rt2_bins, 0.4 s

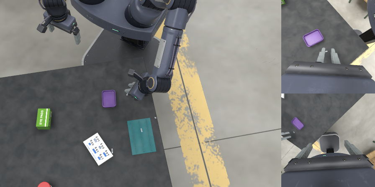R 445 -3 250, 0 0 -100, 0 -100 0, 110. L 448 286 57, -2 -57 -82, -100 3 0, 19. Camera 995 586 1383, -38 -17 -91, -47 88 3

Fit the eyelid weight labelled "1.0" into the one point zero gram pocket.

0 128 128 128 128 128 128 0 132 122 108 113 129 165 209
